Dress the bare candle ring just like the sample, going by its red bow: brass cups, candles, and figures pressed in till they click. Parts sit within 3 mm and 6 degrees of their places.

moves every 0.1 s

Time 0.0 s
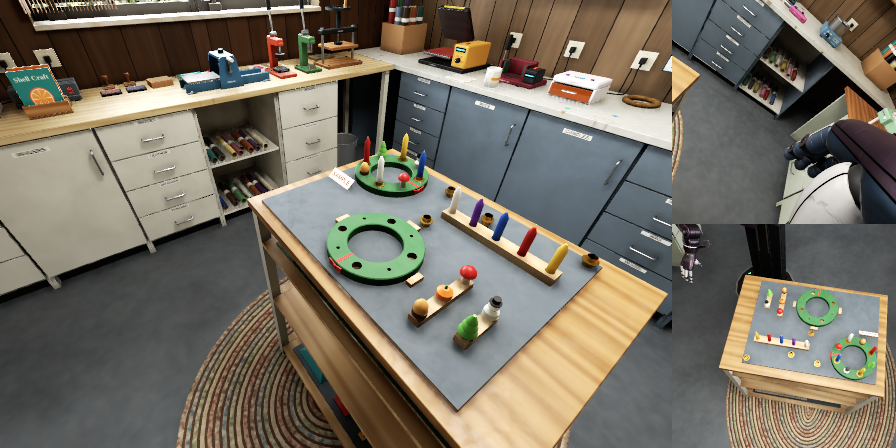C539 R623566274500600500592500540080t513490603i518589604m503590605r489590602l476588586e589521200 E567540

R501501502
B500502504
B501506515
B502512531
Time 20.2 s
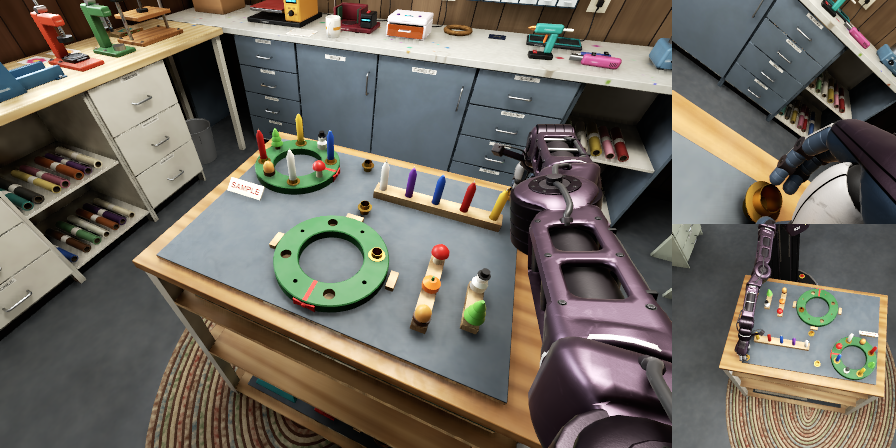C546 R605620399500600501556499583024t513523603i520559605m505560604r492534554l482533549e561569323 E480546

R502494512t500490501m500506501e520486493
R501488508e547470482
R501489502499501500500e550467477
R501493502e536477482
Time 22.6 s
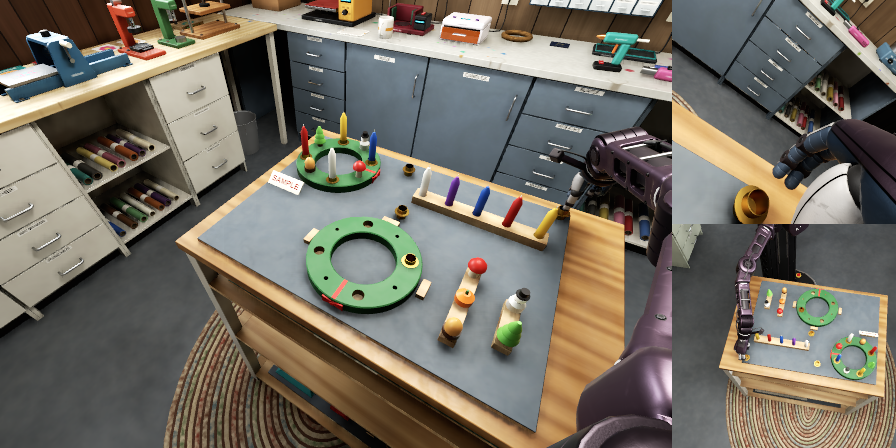C546 R628616381499600500568501574041t513513604i520566605m506566605r491534556l482533550e588558305 E480546

R526501478500505500500 B499498526
R526501478500505500500 B500498526
R528502478500505500500 B501498525
R526502479499505500500 B501498524
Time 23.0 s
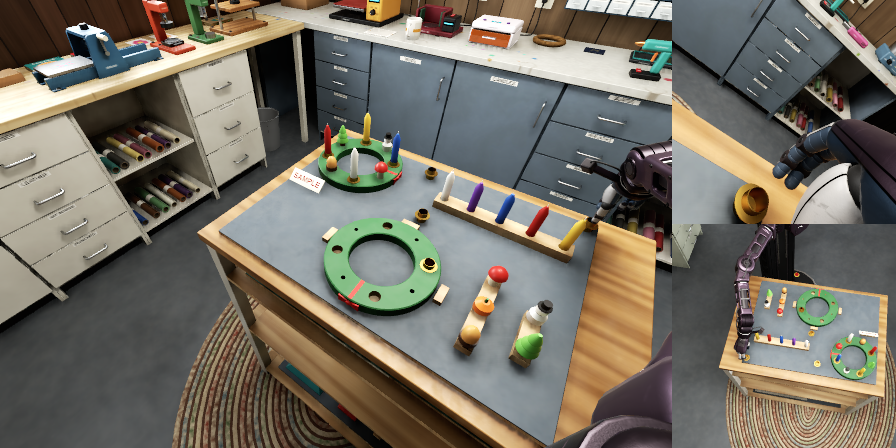C546 R639615371500600500573500569041t513513604i520566605m506566605r491534556l482533550e596558297 E480546

R524503479499505500500 B501499524
R523503480500505500500 B501499522
R522502481500504500500 B501499521
R520503483500503500500 B500499519
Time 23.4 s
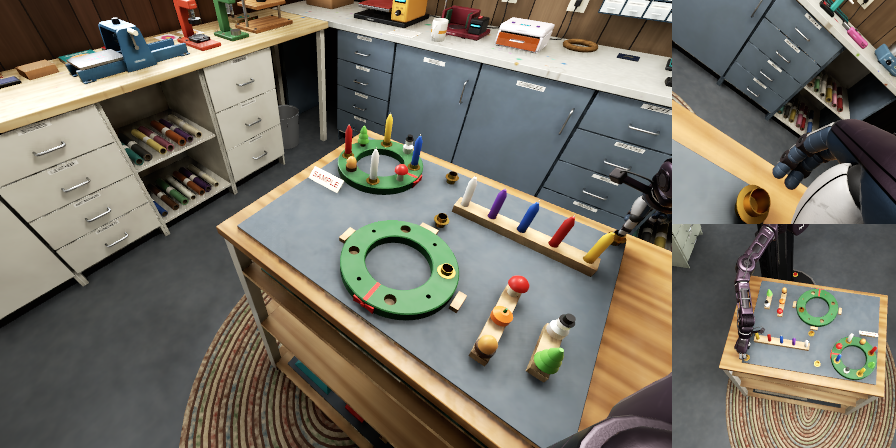C546 R648615362500600500577500564041t513513604i520566605m506566605r491534556l482533550e602557290 E480546

R518504485499503500500 B500499517
R515503486500503501500 B500499514
R514503489500503501500 B500499511
R511504493 B500499509
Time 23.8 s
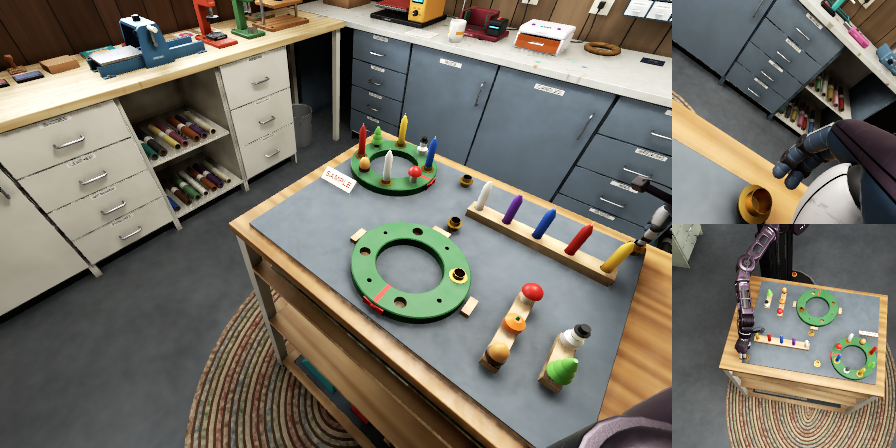C546 R653615356499600500579501561041t513513604i520566605m506566605r491534556l483533550e604557286 E480546

R509504496499501500500 B499499507
R507503499
R505503501
hold
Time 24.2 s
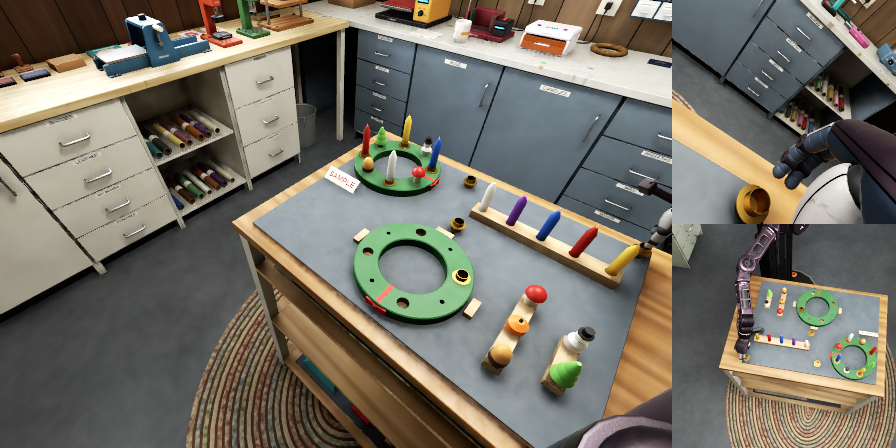C546 R654615354499600499579501561041t513513604i520566605m506566605r491534556l483533550e604557286 E480546

R502503503500500500500
hold
hold
R505507506t500503500i500498500m500498500
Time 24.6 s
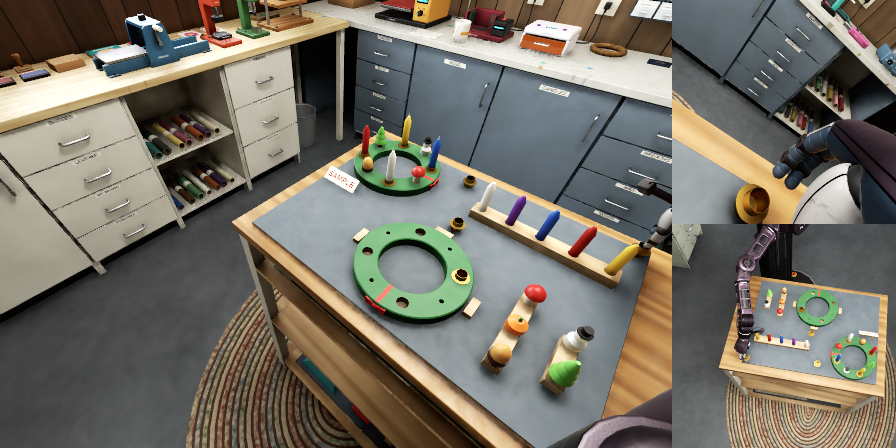C546 R654615354500600500579501561041t513513604i520566605m506566605r491534556l483533550e604557285 E480546

R507511510500500500500t500504500
R507516510t500508499i500496499m500496499r500500498l500500499
R507518508500500499500t500502500i500499500m500499500r500500499l499500500
R506518505t500506499i500496500m500496499r500500499l500500499
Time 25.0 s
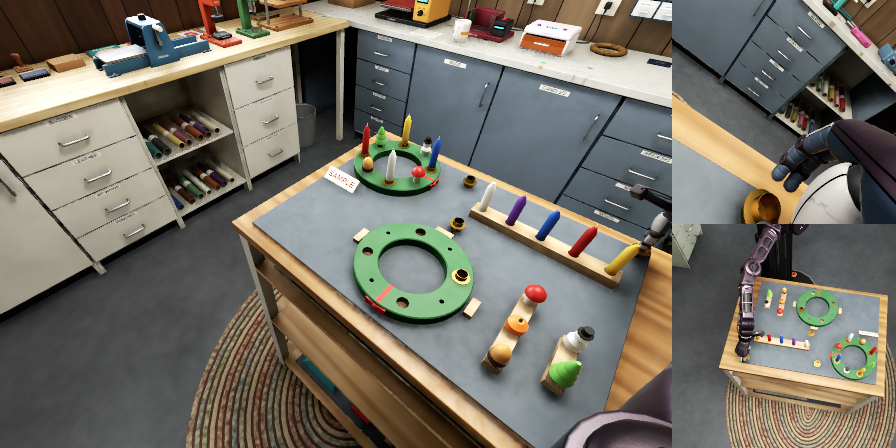C546 R656620356500600500579500561032t513518604i520563605m505563605r491534555l482533550e601559291 E480546

R505516503t500500501i500500501m500499500r500500501l500500501
R504512503t500506499i500497499m500496499r500500499l501500499
Rt500497501i500499500m500500501r500500501l500500501
hold
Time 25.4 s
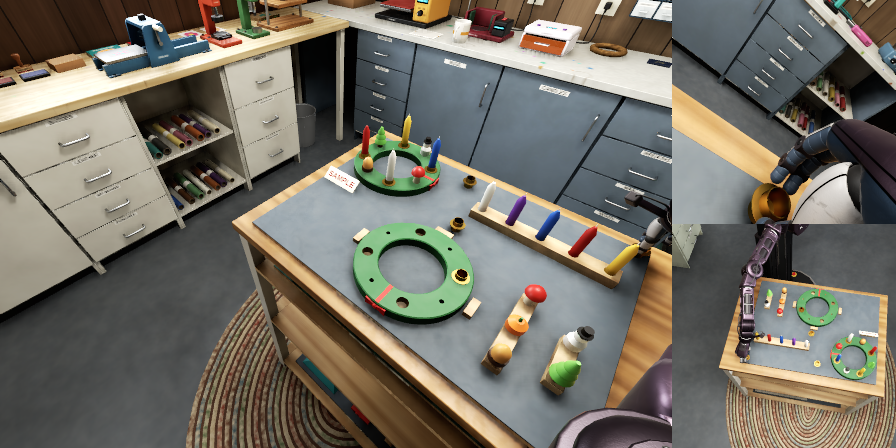C546 R656623356501600500579500561028t513520604i520561605m505561605r491534555l482533550e600561292 E480546

Ri500501501
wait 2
Rt500506500i500494500m500494500
hold
Rt500506500i500494500m500494500
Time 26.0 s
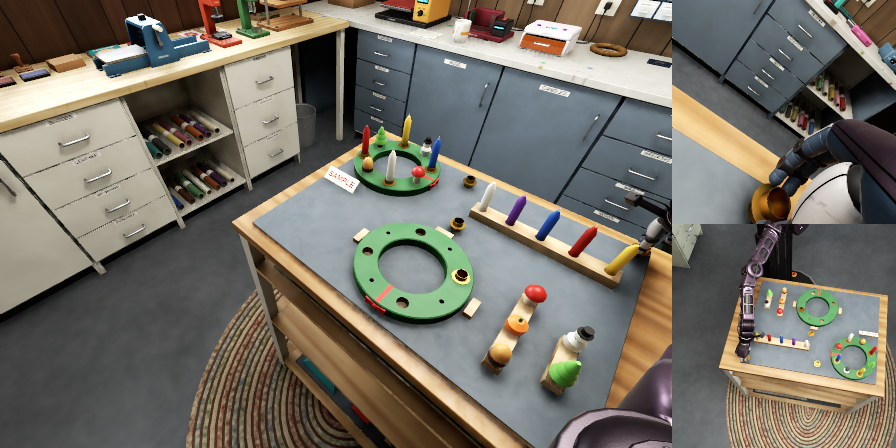C546 R656623356501600500579500561024t513521605i520557606m505557606r491534556l482533550e600561292 E480546

Rt500505500i500494500m500494500
Rt500504500i500494500m500494500
Rt499500500i500494500m500499500
Rt500503499i500498499m500498499
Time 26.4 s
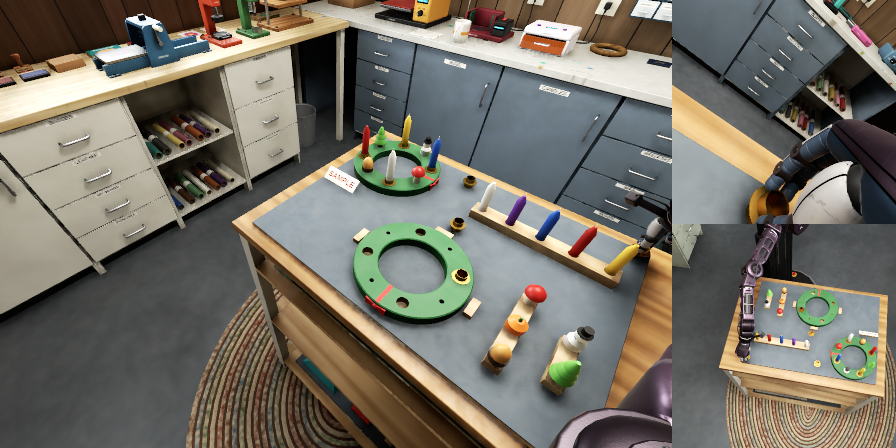C546 R656623356501600500579500561017t513523605i520552606m506553606r491534556l482533550e600561292 E480546

Rt500509498i499497499m500496498r500500499l501500499
Rt501515496i499495498m499493497r500500497l501500498
Rt501513496
R504501504l501500498
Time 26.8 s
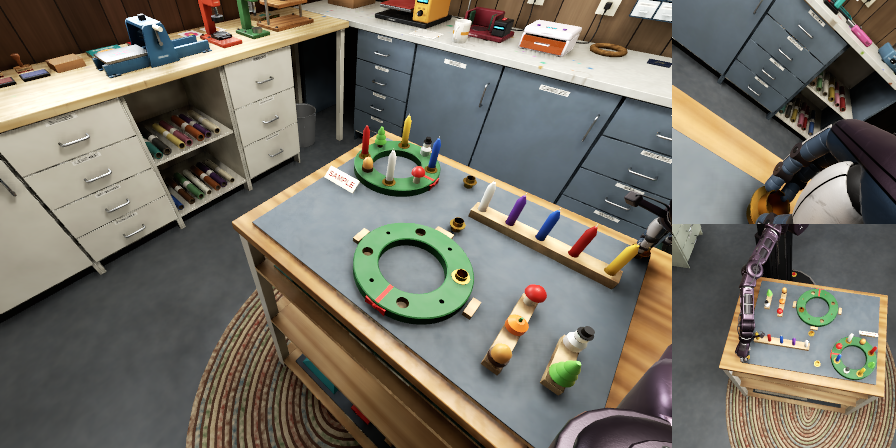C546 R656623356501600500579500561015t513525605i520552606m505553606r492534553l482533549e600561292 E480546

R503493504i499494498r500500498l501500498
R503482504t501511497r500500498
R503469503
R501460503500499501500r500500498l500500498
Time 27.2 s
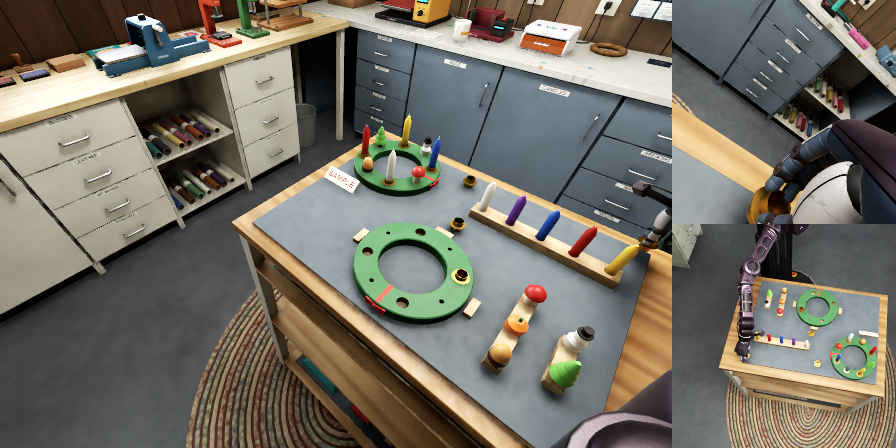C546 R656616356501600500579500561015t513525604i520551605m505553606r492534552l483533547e602558289 E480546

R493456504500497501500
R482458504500496501500t501513496i499494498m500492497r500500498l500500498
R466469505500494500500t501515496r500500498l500500498
R453481506500493500500t501516495i499493497m500491496r500501498
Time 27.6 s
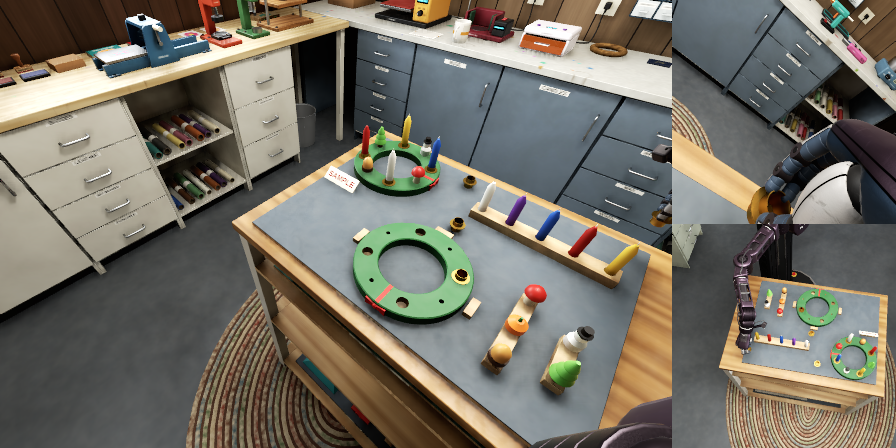C546 R648599357500600500576500565014t513525604i520551605m505553606r492533549l482533545e606555281 E480546

R444490508500492500500i499493498l500501499
R441494508499491501500
R439496508499491501500m500491497r500501499
R439496508499490501500
